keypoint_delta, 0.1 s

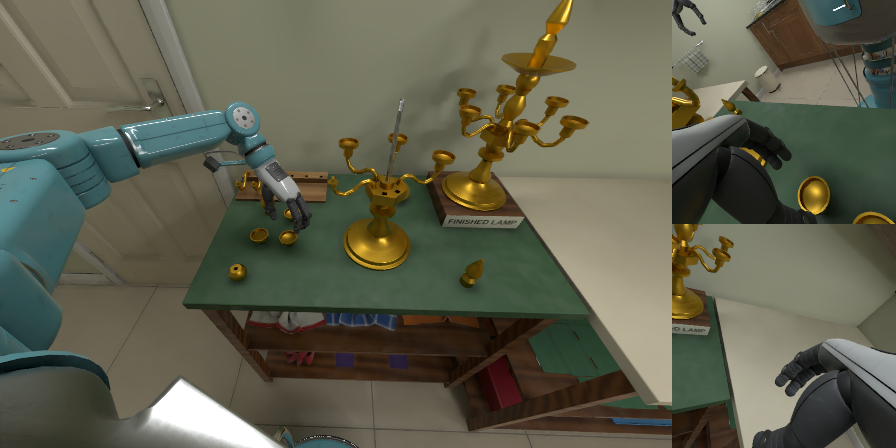R 452 194 100, -9 99 10, 76 0 65, 52, tips 15 13 124, 24 80 125, 6 80 125. L -116 411 406, -2 100 -8, -86 2 51, 60, tips 15 -9 124, 24 -84 125, 7 -84 125. Base. Camera 488, 0 72 69, 100 0 0

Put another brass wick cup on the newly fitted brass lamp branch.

R500500500503500503496500497t500500500i500500500m500500500 L499525498504500498496500502t500500500i500500500
